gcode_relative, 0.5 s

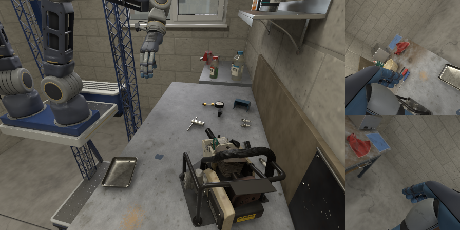R 538 106 452, 0 0 -100, 100 0 0, 81, tips 13 -10 103, 18 89 104, 3 90 105, -11 90 102. L 210 534 385, 0 0 -100, -100 0 0, 81, tips 13 10 103, 18 -89 104, 3 -89 105, -11 -90 102. Camera 772 761 566, -83 -22 -51, -25 97 -2

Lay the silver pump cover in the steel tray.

T1 G91 G1 X0.3 Y0.3 Z51.6
T2 G91 G1 X-0.7 Y-0.8 Z52.4
